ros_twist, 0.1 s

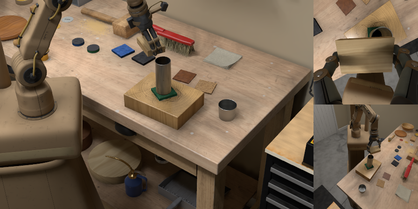R 424 134 1118, 26 9 -96, 30 -95 -1, 85, tips 0 -50 123, 10 49 124, -10 49 123. Camera 320 -1280 1986, 6 78 -62, 99 -10 -3

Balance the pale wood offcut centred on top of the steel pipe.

twist: {linear: {x: 0.083, y: -0.075, z: -0.066}, angular: {x: -0.03, y: 0.07, z: -0.15}}
gripper: {position: 0.071}
thumb: {thumb_x: 0.000, thumb_y: 0.000, thumb_z: 0.000}
index: {index_x: 0.000, index_y: 0.000, index_z: 0.000}
middle: {middle_x: 0.000, middle_y: 0.000, middle_z: 0.000}
